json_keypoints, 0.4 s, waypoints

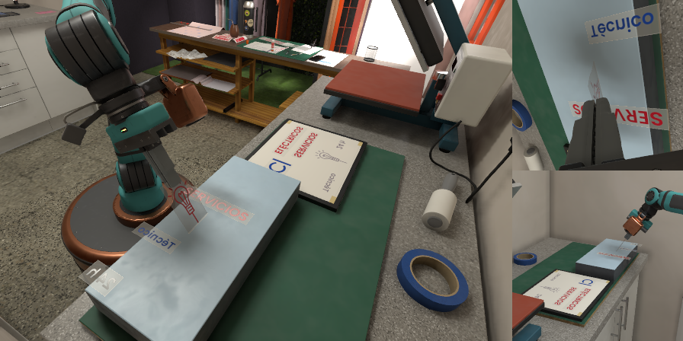R 465 -460 158, 49 -17 -85, -80 28 -52, 0. Camera 652 -794 474, -9 77 -63, 99 16 5
{"arm": {"points": [406.3, -439.2, 260.4, 473.5, -462.8, 163.3, 457.1, -457.0, 152.7]}}

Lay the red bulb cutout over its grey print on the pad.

{"arm": {"points": [527.9, -395.6, 313.8, 567.2, -409.6, 200.9, 548.6, -403.0, 195.4]}}
